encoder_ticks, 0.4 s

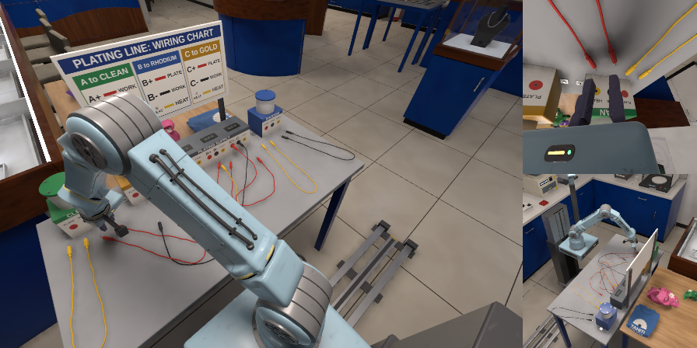R joints -20 44 7 98 -12 26 -10, 595 249 90, 23 15 -96, -54 84 0, 22. Torso joints 546. Base. Camera 0 133 714, 52 -45 -72, -65 -76 0
1824,2545,2124,3165,1906,2349,1931,22,546,0,0,2048

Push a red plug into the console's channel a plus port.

1797,2600,2116,3136,1909,2319,1951,22,546,0,0,2048
